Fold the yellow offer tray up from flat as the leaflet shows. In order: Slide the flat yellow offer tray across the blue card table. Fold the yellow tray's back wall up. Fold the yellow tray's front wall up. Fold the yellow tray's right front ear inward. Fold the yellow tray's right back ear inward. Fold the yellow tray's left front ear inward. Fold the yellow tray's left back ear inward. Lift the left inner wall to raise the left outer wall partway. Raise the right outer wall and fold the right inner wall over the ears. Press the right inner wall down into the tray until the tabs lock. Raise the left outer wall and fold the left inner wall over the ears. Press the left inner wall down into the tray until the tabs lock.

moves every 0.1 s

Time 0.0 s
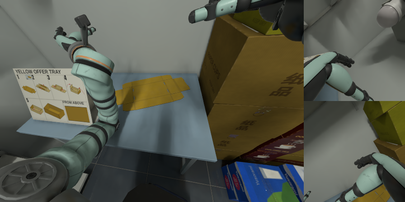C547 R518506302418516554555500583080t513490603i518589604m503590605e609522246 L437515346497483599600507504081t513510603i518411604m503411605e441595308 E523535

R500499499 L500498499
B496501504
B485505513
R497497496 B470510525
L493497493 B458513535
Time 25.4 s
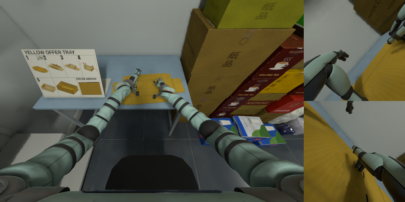C555 R513645384494591541487458590000t554580567i519568588m504571592e560604285 L473632390518581556475559423081t512531589i518390590m503389591e431608280 E500549

R501501495m501499502 L501501496
R502502490 L502502492
R504502485m501497501 L503502487t502502498
R506502481m500495501 L504502483
R507502478m500493500 L505502481t503504497
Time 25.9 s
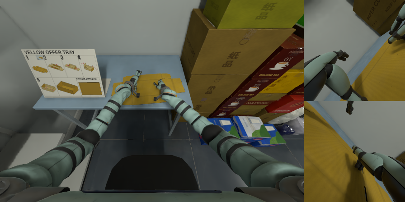C555 R514645379494591542487458590000t554580567i519568588m505575594e564608280 L474633385518581556475559423081t511529590i518390590m503389591e431611276 E500549

R506502477 L505501481t504504497
R506502477m499493500e512509485 L505501480t504504497
R507503477m499492500e513508485 L505501480
R507503476e511509483 L505502480t504504497
R507503475498501500500m500492500e510509482 L505502479t502504497
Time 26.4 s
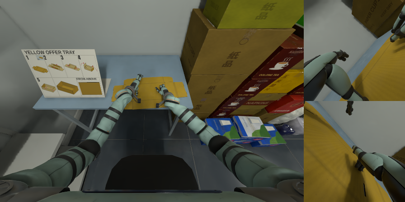C555 R517645367494591542487458590000t554580567i519568588m504573594e571614270 L477633375518581556475558423081t513530590i518390590m503389591e432617267 E500549

R506503475m500492500 L505502478
R506503475m500492500 L505502479t503503497e500508482
R506503476 L505501480t503503497e495506485
R506503478m500492499 L504501481e493505486
R505502480 L503500483e495504488
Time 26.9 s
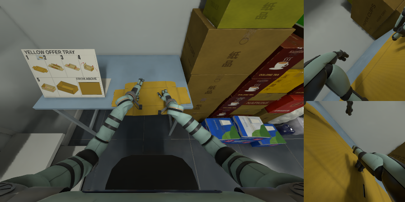C555 R520645355494591541487458590000t554580567i519568588m504571593e576618260 L479633364518581556475558423081t514532588i518390590m503389591e431620258 E500549

R504502483 L503500486e496503490
R503501487 L503499489e496502493
R503501491m501495501 L502499492e496501495
R501501495m501496501 L501500495e498500497
Lt501503498e500500498
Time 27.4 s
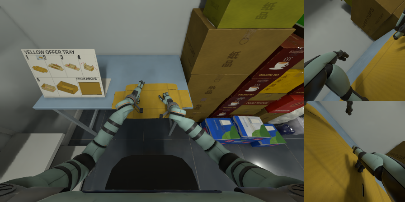C555 R522645349494591541488459590000t554580567i519568588m504568593e578619256 L480633360518581556475559423081t514532588i518390590m503389591e428621255 E500549

Rm500498501 Lt501503499
R500502498
Rm500498501 Lt500502499
R500502496m500499501 L500500498
R500502493 L500501496t501502498
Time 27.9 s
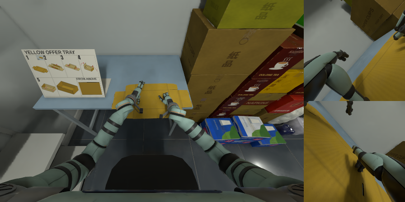C555 R522645349494591541488459590000t554580567i519568588m504570593e578619255 L480632359518581556475558423081t514531589i518390590m503389591e428621255 E500549

R501502491m500498501 L500501494t498502498e494500497
R501502489 L500500492t500503497e492500497
R501501489 L500500492
R501501491 L500500493t499502497
R501501493m500495500 L500500495
